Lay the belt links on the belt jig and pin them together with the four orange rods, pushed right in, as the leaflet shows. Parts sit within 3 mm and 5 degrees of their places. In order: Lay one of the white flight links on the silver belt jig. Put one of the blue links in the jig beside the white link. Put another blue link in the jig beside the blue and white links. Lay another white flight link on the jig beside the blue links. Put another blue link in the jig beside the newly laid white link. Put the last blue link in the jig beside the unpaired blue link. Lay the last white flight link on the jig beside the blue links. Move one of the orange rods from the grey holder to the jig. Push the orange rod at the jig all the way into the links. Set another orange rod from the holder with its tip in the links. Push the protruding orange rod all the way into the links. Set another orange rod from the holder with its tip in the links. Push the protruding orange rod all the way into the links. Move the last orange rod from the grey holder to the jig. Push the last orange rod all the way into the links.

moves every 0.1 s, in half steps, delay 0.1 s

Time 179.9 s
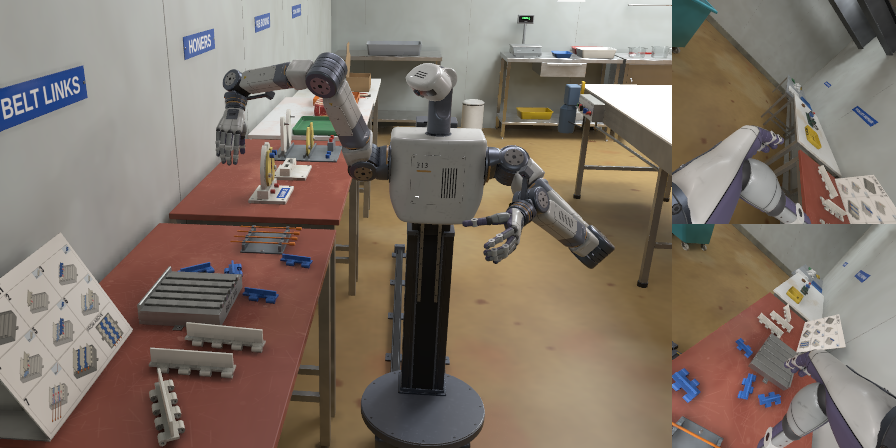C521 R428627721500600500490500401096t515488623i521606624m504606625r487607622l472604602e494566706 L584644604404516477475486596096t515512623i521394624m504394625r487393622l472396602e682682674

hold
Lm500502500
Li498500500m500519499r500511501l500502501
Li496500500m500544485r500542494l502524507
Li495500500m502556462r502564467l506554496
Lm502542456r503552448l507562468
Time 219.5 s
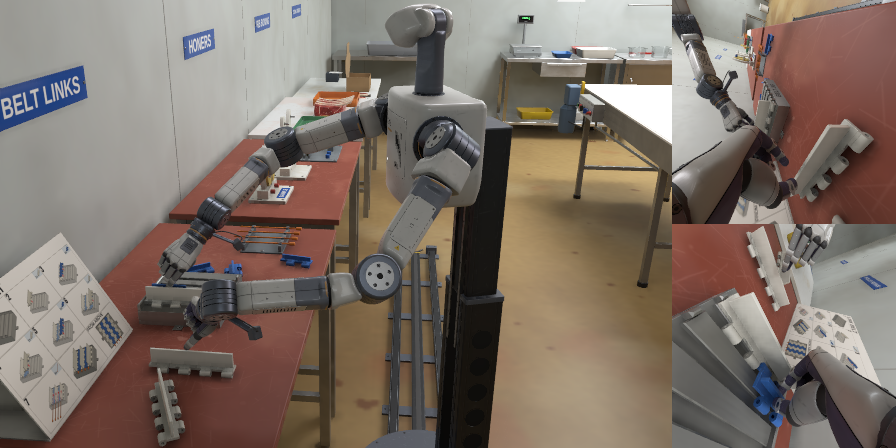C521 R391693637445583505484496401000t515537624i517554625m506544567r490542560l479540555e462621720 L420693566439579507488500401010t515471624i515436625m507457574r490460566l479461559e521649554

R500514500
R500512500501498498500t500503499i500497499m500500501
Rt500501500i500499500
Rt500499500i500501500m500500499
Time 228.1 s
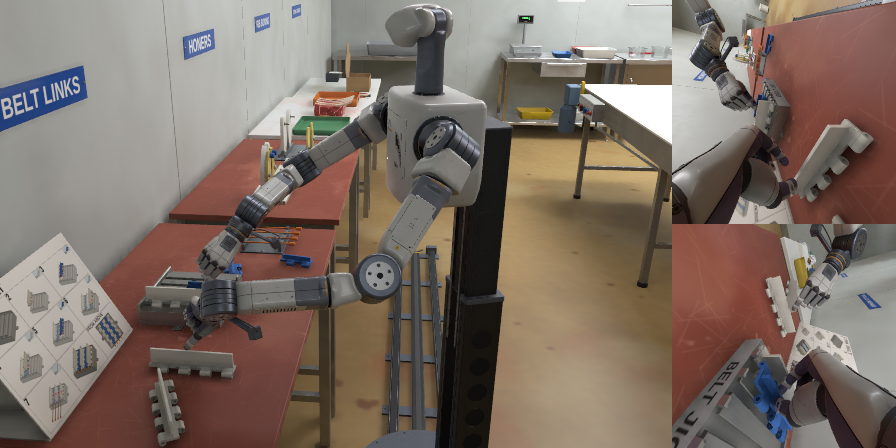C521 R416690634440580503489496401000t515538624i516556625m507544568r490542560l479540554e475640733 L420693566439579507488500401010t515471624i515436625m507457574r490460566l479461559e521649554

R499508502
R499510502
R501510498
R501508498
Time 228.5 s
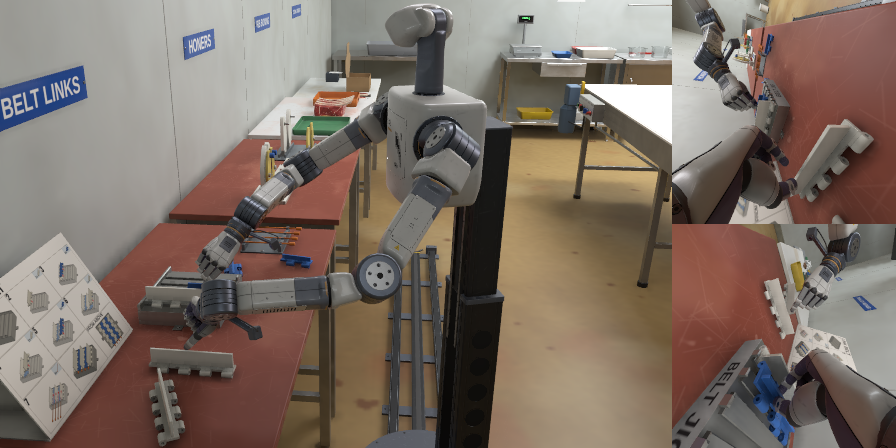C521 R415691635441581499490492401000t515538624i516556625m507544568r490542560l479540554e476641734 L420693566439579507488500401010t515471624i515436625m507457574r490460566l479461559e521649554

hold
hold
hold
R500506500 L500508500
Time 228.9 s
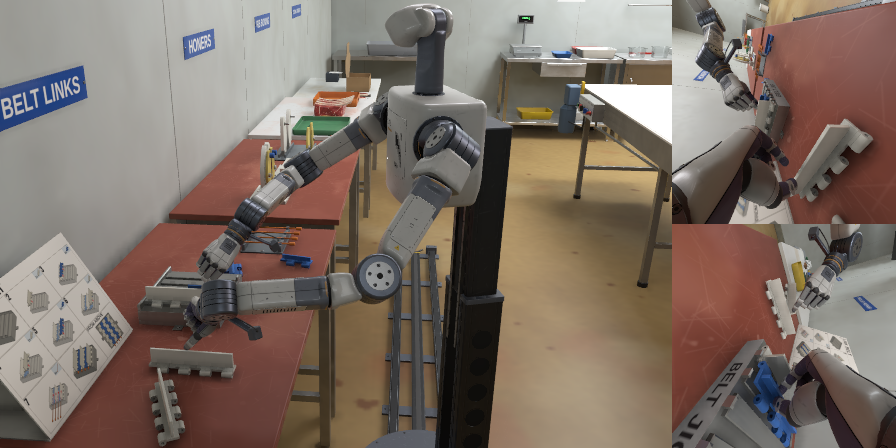C521 R415692634441581499490492401000t515538624i516556625m507544568r490542560l479540554e476641734 L420693566439579507488500401010t515471624i515436625m507457574r490460566l479461559e521649554

R500512500501500498500 L500518500
R500516500 L500534500
R499514502501500498500 L500546500
Rt500501500i500499500 L500542500
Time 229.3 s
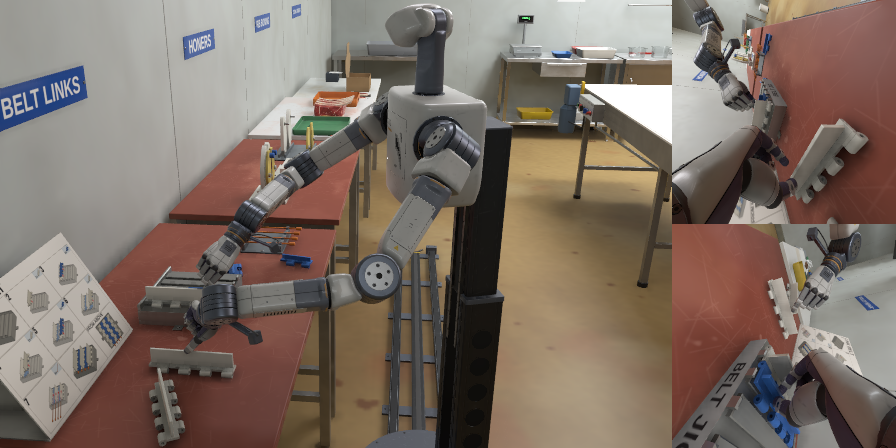C521 R415694634442581500490493401000t515538624i516556625m507544568r490542560l479540554e476641733 L420697566440579508488500401010t515471624i515436625m507457574r490460566l479461559e521649555

R500502500t500499500i500501500 L500528500
Rt500496500i499503500 L500514500
Rt500496500i499504500
L500500500
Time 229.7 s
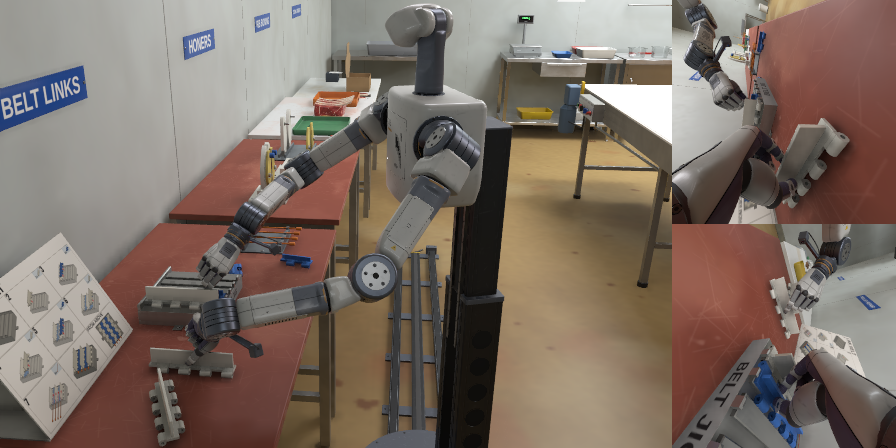C521 R416695635442582500490493401000t515536624i516558625m507544568r490542560l479540554e476642733 L420704566439579508488500401010t515471624i515436625m507457574r490460566l479461559e520650557

Rt500498500m500500502r500500502l500500502 Lt500495500i500504500
Rt500498500i500502500
Rm500500502r499500503l500500502 Lt500495500i500505500
Rt500498501m500500502l500500502 Lt500495500i500505500
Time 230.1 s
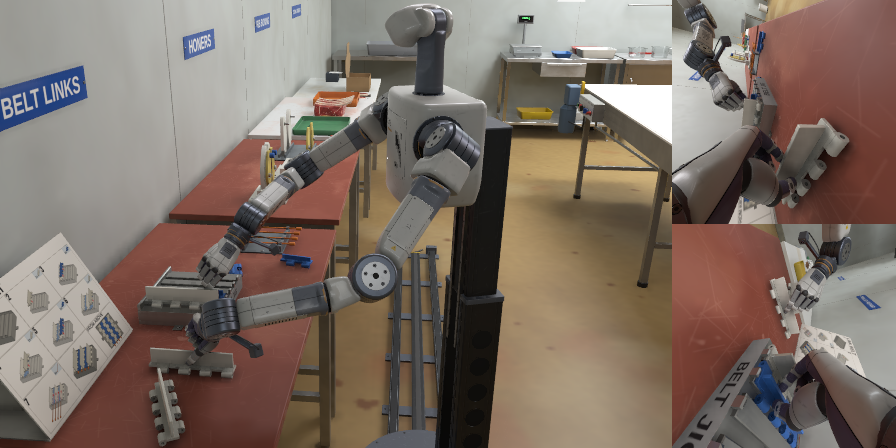C521 R416695635442582500490493401004t515533624i515561625m507544569r490542562l478540556e476642733 L420704566439579508488500401005t515467625i515438625m507457574r490460566l479461559e520650557

Rm499500502r500500502 Lt500495500i500505500
Rm499500502r500500502 Lt500495500i501505500
Ri500501500m500500502l500500501 Lt500495500i501505500
Rm500500502r500499501 Lt500498499i500502499
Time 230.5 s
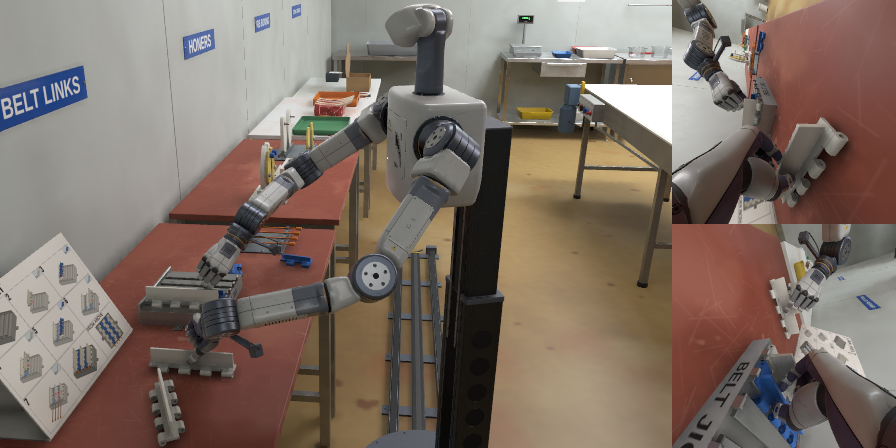C521 R416695634442582500490493401006t515531625i516562625m506544572r490542564l478540558e476642733 L420703566439579507488500401000t515462625i516444626m507457574r490460566l479461559e520650557

Rm500500502r500499501 Lt501494498i501506498m500499499r500500499
Rl501499501 Lt501492497i501508497m500500497r500500497l501500497
Rr500499501
Lm500500497r500500497
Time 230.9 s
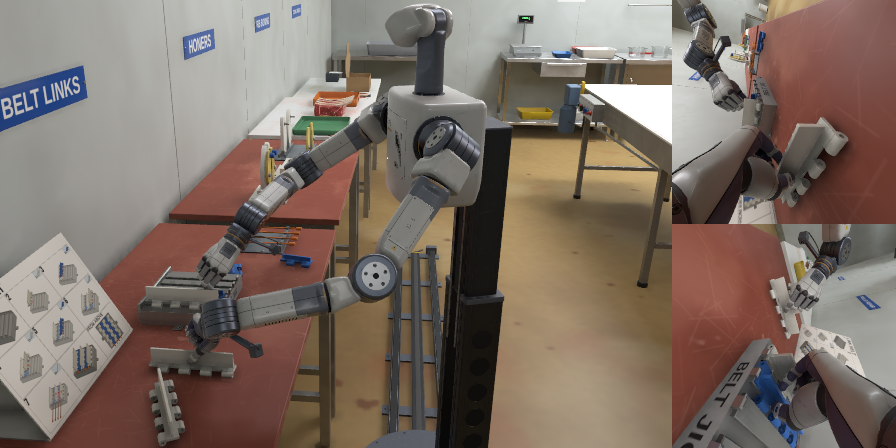C521 R415695634442582500490493401007t515531625i516563625m506544574r490540566l479540559e476642733 L420704566440579508488500401000t515461624i516445626m507457572r490460563l479461557e520650557

R500496500t500498500i499502500 Lm500500497r500500497l500500498
R501480503 Lm500500497l500500498
R501462507500504500500 Lm500500497r500500497l500500498
R502452519501514498500
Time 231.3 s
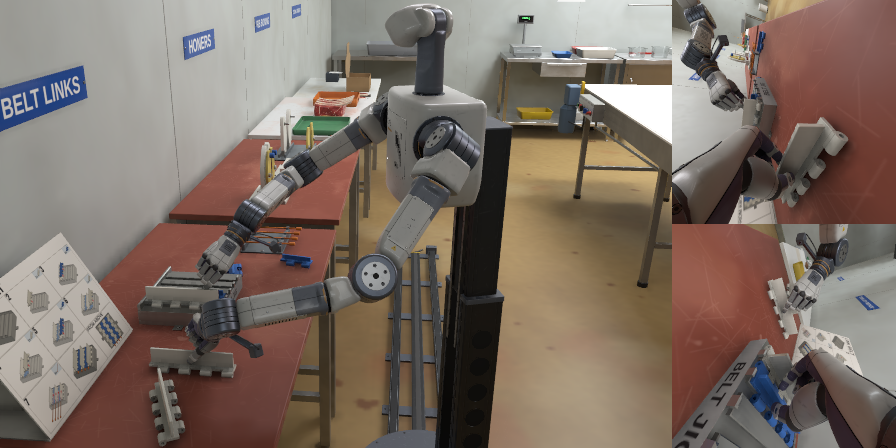C521 R416691635442581500489493401009t514529625i515564625m506544574r490540566l479539559e475640734 L420704566440579508488500401000t515461624i516445626m507457568r490460560l479461555e520650557

R505450531501522498500 Lm500500497r500499498l500499498
R506474543501528498500
R505498554501536498500
R506512556501540498500 Lm500499498r500499499l500499499
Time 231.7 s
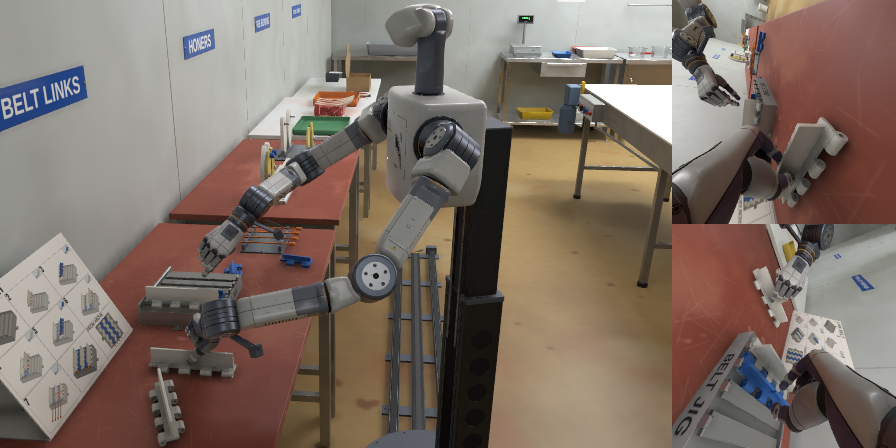C521 R417685644445582512469494405010t514529625i515564625m506544574r490540566l479539559e479642739 L420704566439579508488500401000t515461624i516445626m507457566r490459559l479460553e520650557

R507514557503540499500 L500498500
R507514559503540499500e521518512 L500484500
R507514559503540499500e518514509 L500462500r499499499
R505514558503540499500 L500430500
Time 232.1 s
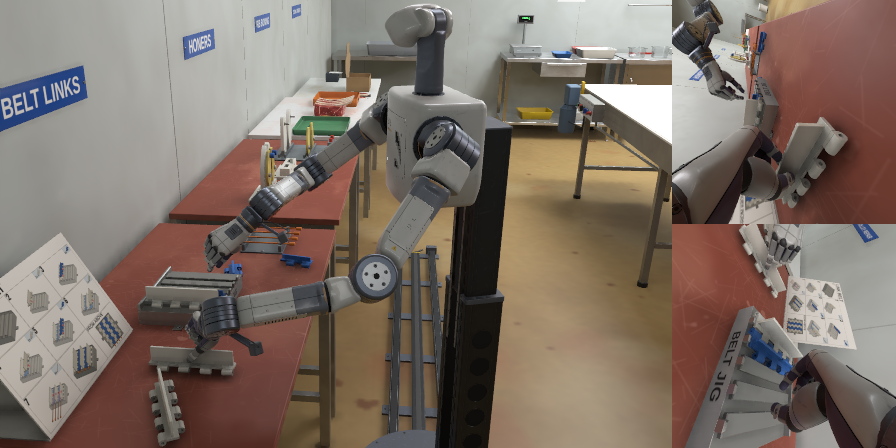C521 R419688658452583529443495418010t514529625i515564625m506544574r490540566l479539559e484647741 L420700566439579507488500401000t515461624i516445626m507455564r490459558l478459552e521650556

R506514556504540497500 L501406503e508488479
R507514557502540496500 L498396513e503488484
R507514557501540498500 L494402530
R504516560503540499500 L487428554
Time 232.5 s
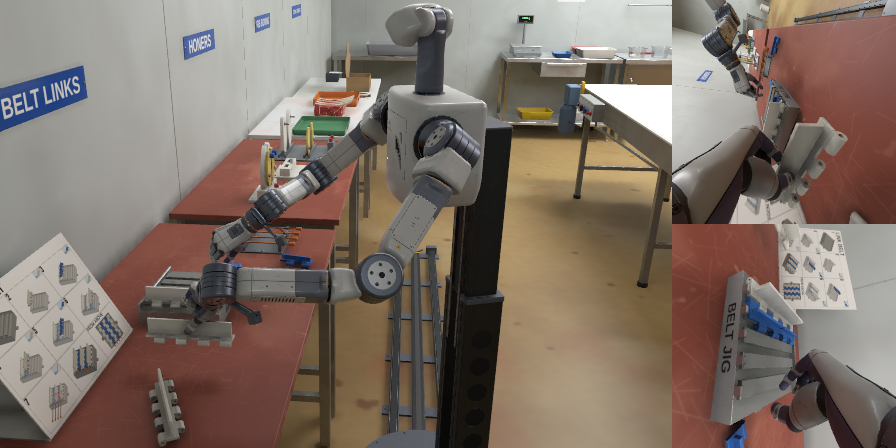C521 R421691669462583541424497436010t514529625i515564625m506544574r490540566l479539559e487649742 L420682568439579507488500401000t515461624i516445626m507455564r490458557l478459552e522648553

R502514559503540499500 L483458576503500499500
R505516558503540499500 L478482594
R505516558504540497500 L476494604503498499500
R505514554504536497500 L478500607
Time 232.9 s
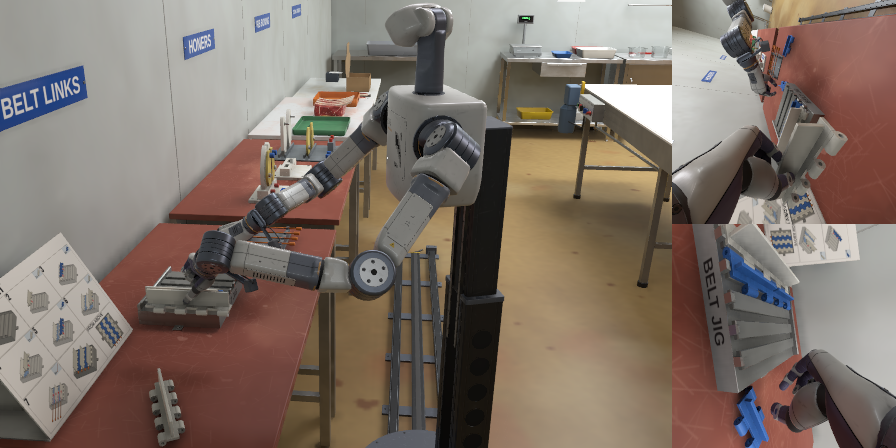C521 R423694683479583552407499464010t514529625i515564625m506544574r490540566l479539559e491653742 L415674588440580508489501401000t515461624i516445626m507455564r490458557l478459552e517648557

R503510548501532498500 L477498609503500499500
R501506534500522500500 L478498607503500499500e471512555
R501504521502514501500e496498503 L477500605503498499500
R502502510e496496500 L478500607
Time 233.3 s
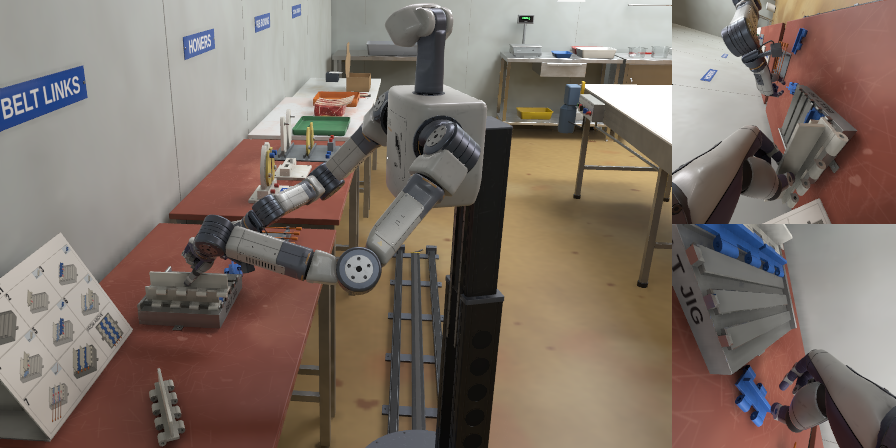C521 R424696691489583555402499481010t514529625i515564625m506544574r490540566l479539559e492654743 L411674611441580509489503401000t515461624i516445626m507455564r490458557l478459552e511650569

L476498607e467488540
L478498607503498499500e465484539
L479502601
L482508591
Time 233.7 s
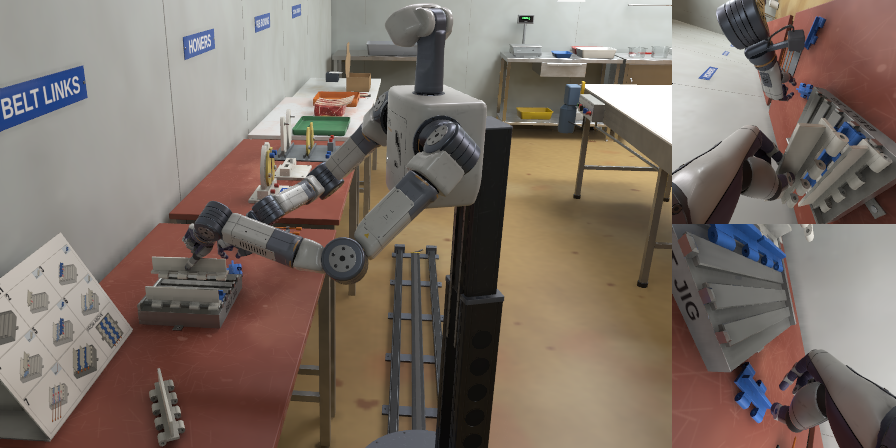C521 R424696691489582556402500482010t514529625i515564625m506544574r490540566l479539559e492653743 L407674634441580509491504401000t515461624i516445626m507455564r490458557l478459552e504648579

L483516574502500501500
L490530548
L496542527
L500544509
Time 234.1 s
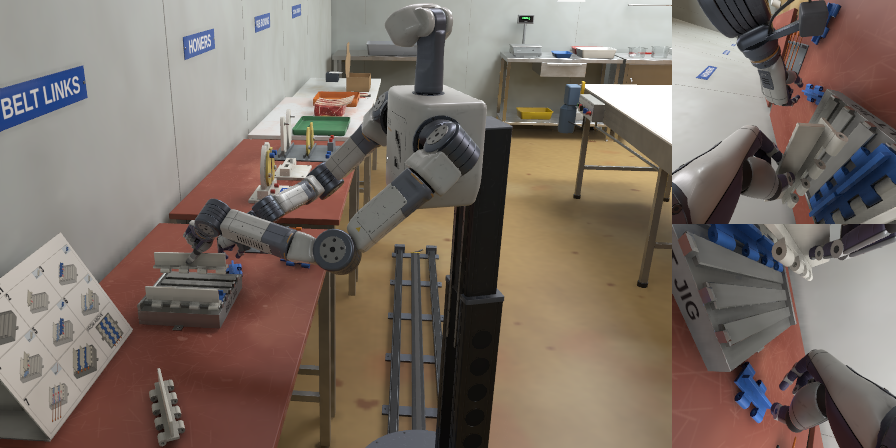C521 R424696692489582556402500482010t514529625i515564625m506544574r490540566l479539559e492653743 L404679645441580509491505401000t515461624i516445626m507455564r490458557l478459552e502648586

L500542500
L500532500500500500500
L502520501
L502508501
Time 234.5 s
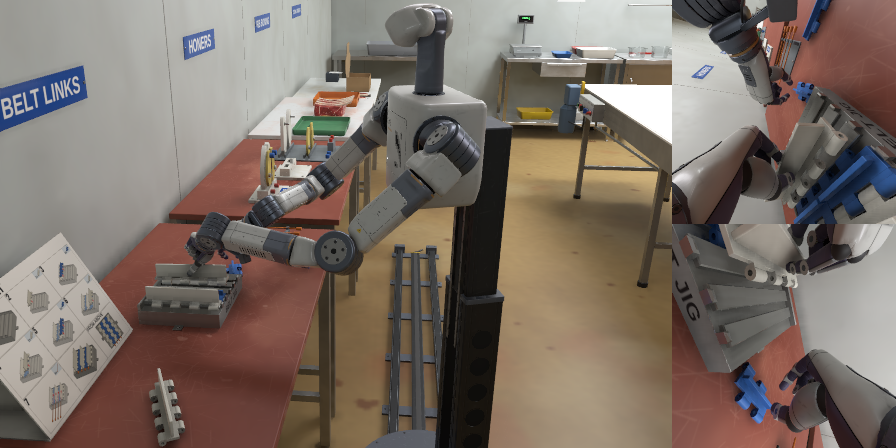C521 R424696691489582556402500482010t514529625i515564625m506544574r490540566l479539559e492653743 L404687646441580509491505401000t515461624i516445626m507455564r490458557l478459552e503649589

hold
hold
L500504496
L499508493501502503500
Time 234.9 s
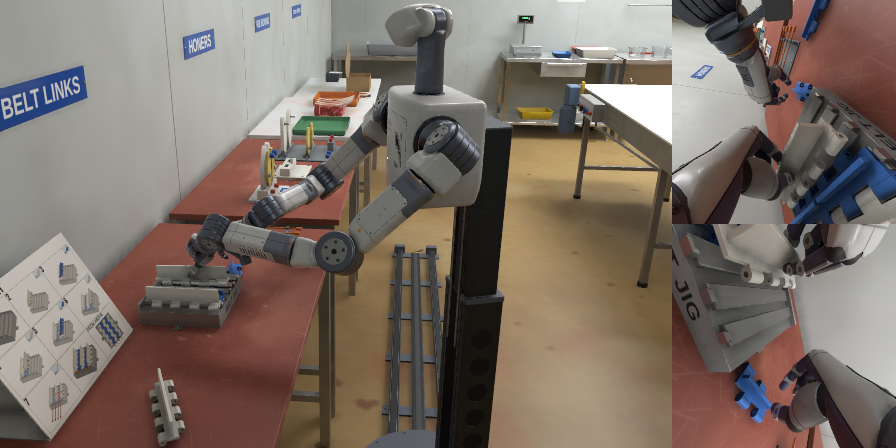C521 R424696691489582556402499482010t514529625i515564625m506544574r490540566l479539559e492653743 L404687646441580509491505401000t515461624i516445626m507455564r490458557l478459552e503650589

L498512495500502504500
L499512497
L500510500
L500508500
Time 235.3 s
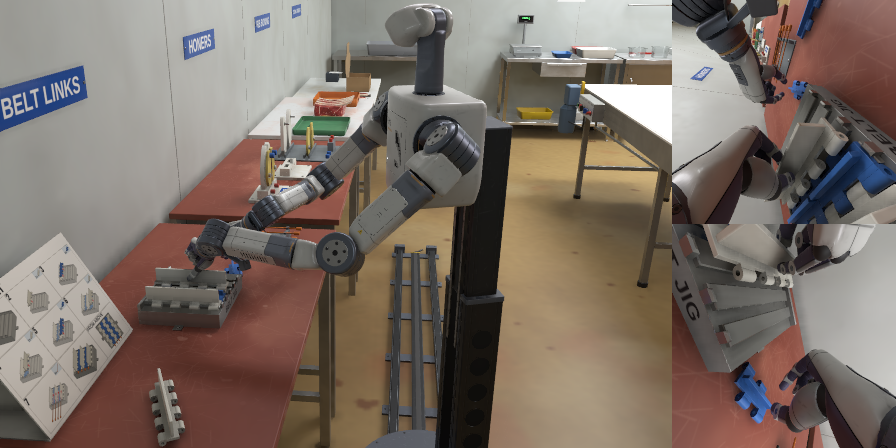C521 R424696691489582556402500482010t514529625i515564625m506544574r490540566l479539559e492653743 L404690645440579510490505401000t515461624i516445626m507455564r490458557l478459552e504650589

hold
hold
hold
L500496500
L500492500
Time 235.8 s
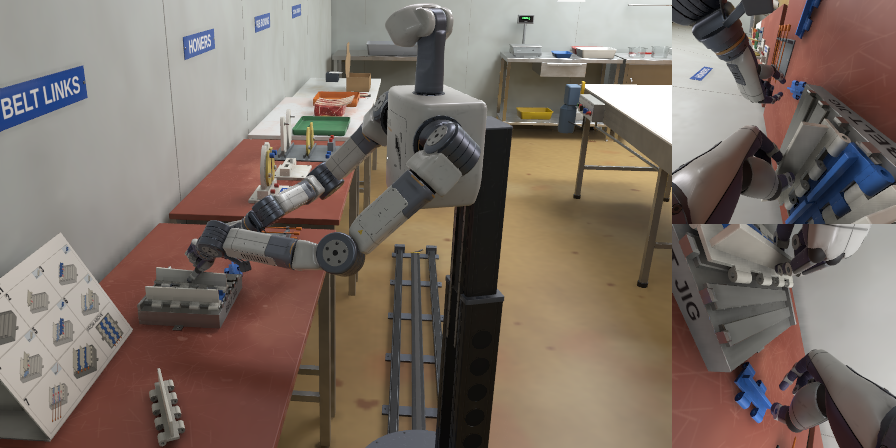C521 R424696691489582556402499482010t514529625i515564625m506544574r490540566l479539559e492653743 L404691645440579510490505401000t515461624i516445626m507455564r490458557l478459552e504650589

L500488500502502496500
R500500500 L498488499504502493500
L497492501506500492500
L499496502506500492500
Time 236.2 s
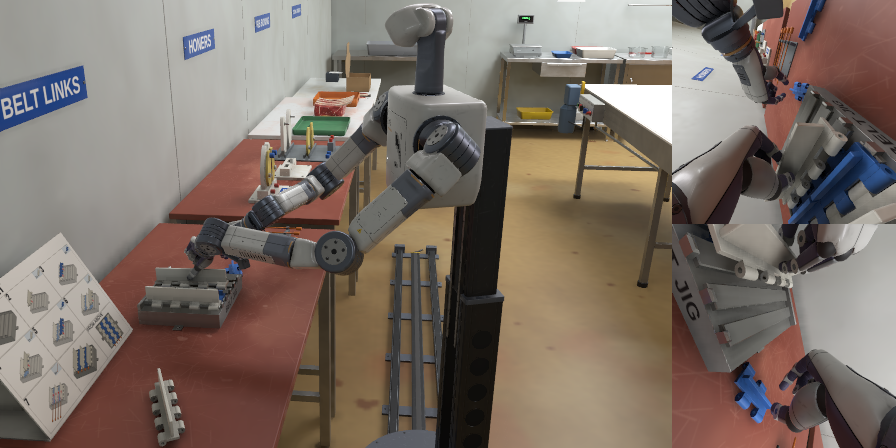C521 R424696691489582556402500482010t514529625i515564625m506544574r490540566l479539559e492653743 L404689645442581512489507401000t515461624i516445626m507455564r490458557l478459552e502649589

hold
hold
hold
L500500500499500502500
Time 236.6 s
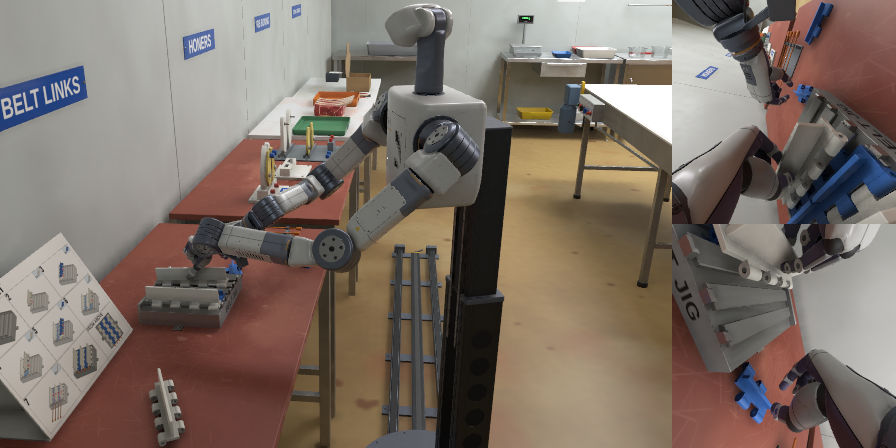C521 R424696691489582556402500482010t514529625i515564625m506544574r490540566l479539559e492653743 L404688645445582514489509401000t515461624i516445626m507455564r490458557l478459552e502648590

L502502501497500505500
L503504499498498508500
L503504499497498510500
L503506499
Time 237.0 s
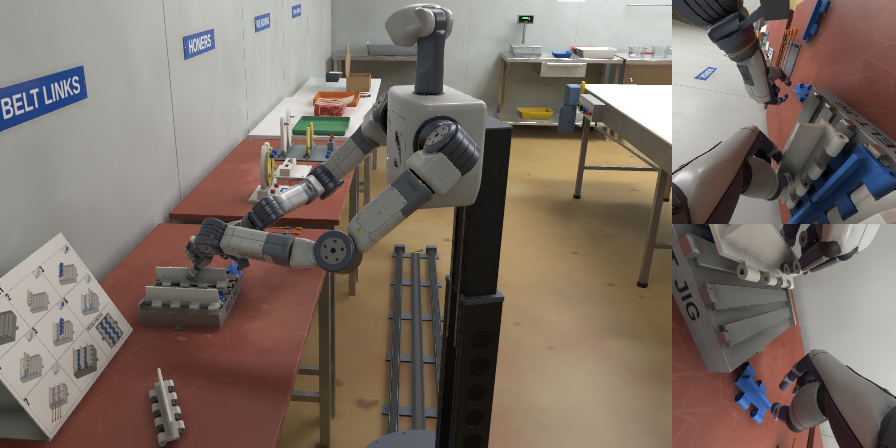C521 R424696691489582556402500482010t514529625i515564625m506544574r490540566l479539559e492653743 L404689645442581513489508401000t515461624i516445626m507455564r490458557l478459552e503649589

L500508500
L500510500
L500508500501500503500
hold
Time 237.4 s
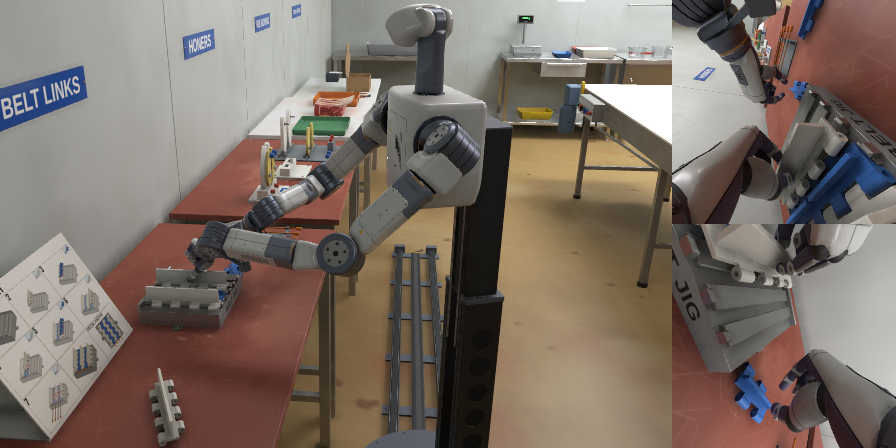C521 R424696691489582556402500482010t514529625i515564625m506544574r490540566l479539559e492653743 L404691645440579512490507401000t515461624i516445626m507455564r490458557l478459552e504651589

L500500500500500500500
L500500500
hold
R500504500
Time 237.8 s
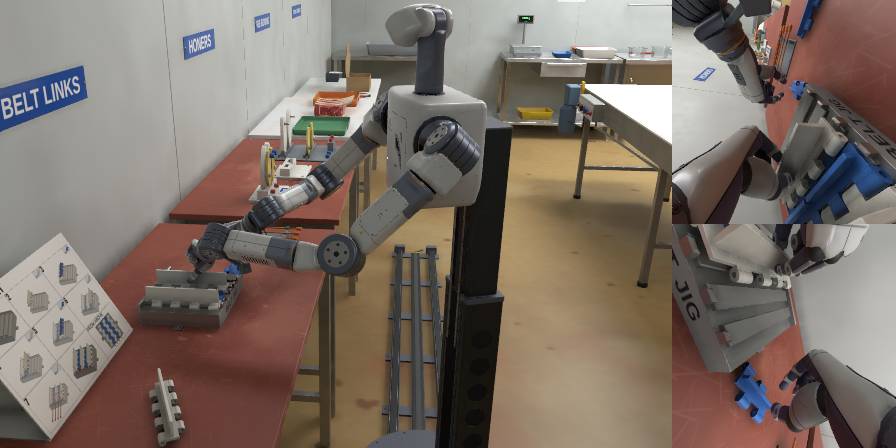C521 R424696691489582556402499482010t514529625i515564625m506544574r490540566l479539559e492653743 L404691645439579512490507401000t515461624i516445626m507455564r490458557l478459552e504651589

R500518500 L500504500
R500534500 L500510500502500501500
R500544500 L500514500503500499500
R500542500 L500512500
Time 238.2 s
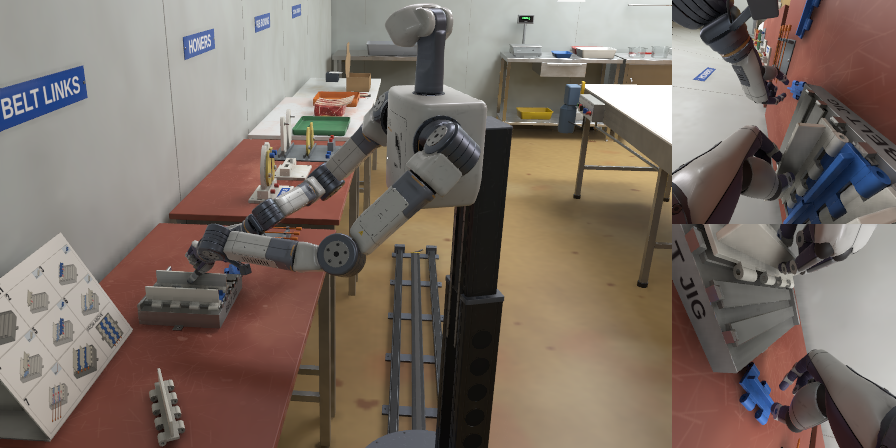C521 R424701691489582556402500482010t514529625i515564625m506544574r490540566l479539559e493655742 L404692645439578512489507401000t515461624i516445626m507455564r490458557l478459552e504651590

R500528500 L498508499
hold
L498506499
Rt501507500i501496500 Lt501495499i501506498
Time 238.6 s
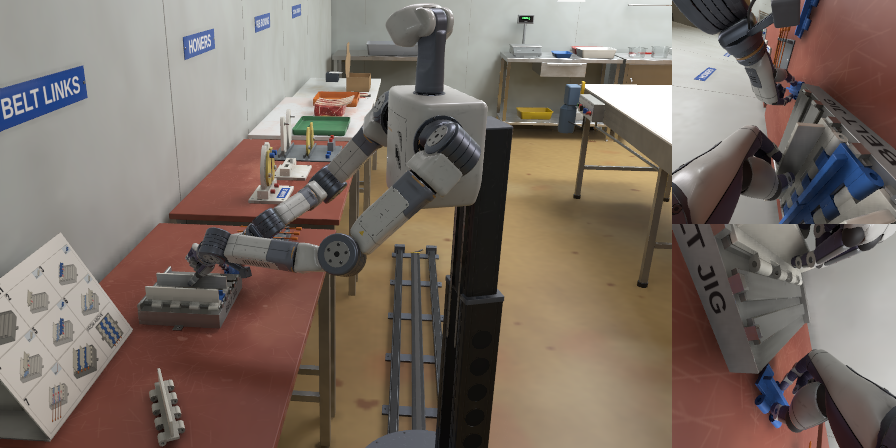C521 R424705691489582556402499482010t514529625i515564625m506544574r490540566l479539559e494656741 L404694645440579513490508401000t515461624i516445626m507455564r490458557l478459552e504651590

Lt500498499i500502499
Ri500495500 Lt500501500i500499500
Rt500506500i500495500 Lt500503500i500497500
Rt500505500i500501500 Lt500505500i499495500
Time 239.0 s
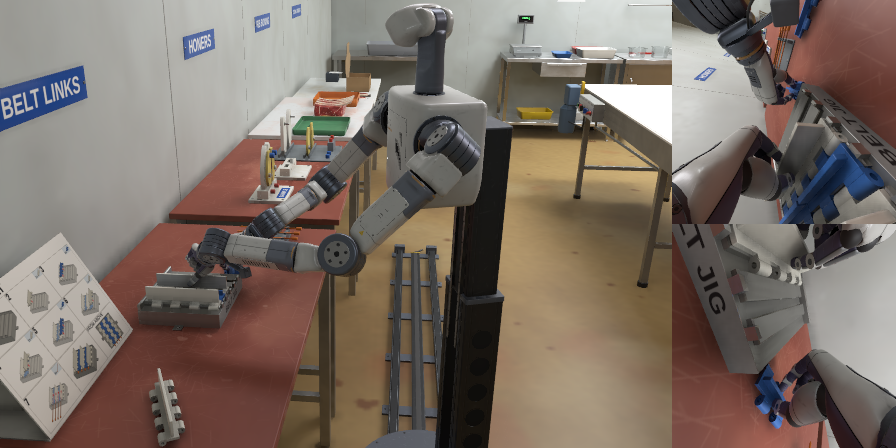C521 R424705691489582556402499482002t515535625i516560626m506544574r490540566l479539559e494656741 L404694645440579513490508401000t515462624i516444626m507455564r490458557l478459552e504651590

Rt500504499i501497499 Lt500508500i499492500m500499503r500501504l500501503
Rt500507497i501493498m500500497r500500497l500500498 Lt500506500i499494500m500500504
Rt500508497i501490498
Rt500505499i500494499m500500497r500500497l501500497 Lm500503505r500500502l500500502
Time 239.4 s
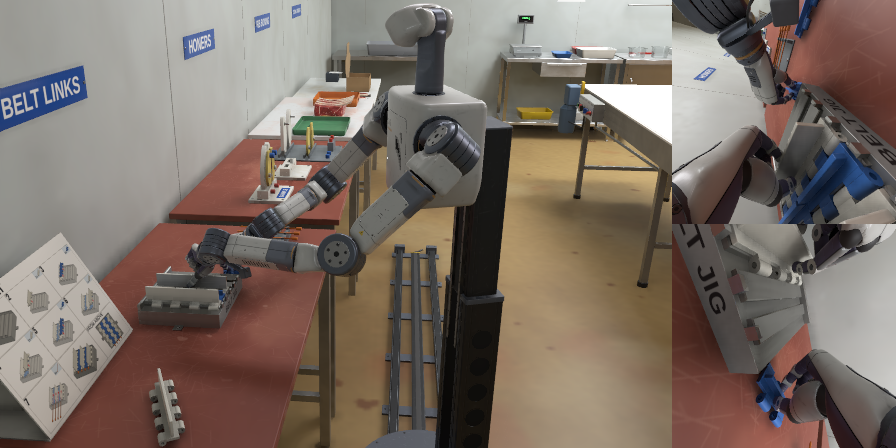C521 R424705691489582556402499482000t515539624i516559625m506544573r490540565l479539558e494656741 L404694645440579513490508401009t515470624i515437626m507455567r490459561l478460555e504651590

Rt501504499i501495499m500500497r500500497 Lm500502505r500500502
Rm500500497l500501498 Ll501500502
Rr500501498 Lr500500502
Lm499499502r500500502l501500502
